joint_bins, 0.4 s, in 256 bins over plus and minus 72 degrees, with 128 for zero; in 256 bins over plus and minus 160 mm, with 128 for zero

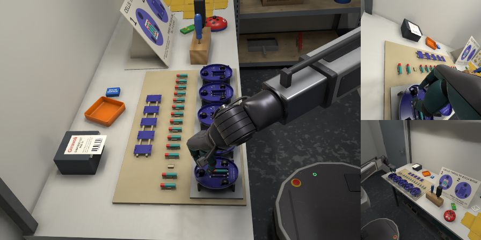R joints -34 86 88 -32 -81 82, 597 259 88, -7 6 -100, 71 -70 -9, 8, tips 15 28 122, 15 67 123, 6 36 86, -8 31 78, -18 32 70. Torso joints 689. Base. Camera 546 790 778, 13 -71 -69, -99 -8 -10

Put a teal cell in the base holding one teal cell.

140 127 117 151 167 50 23 128 128 128 128 128 128 128 128 128 128 128 128 128 128 128 128 128 128 128
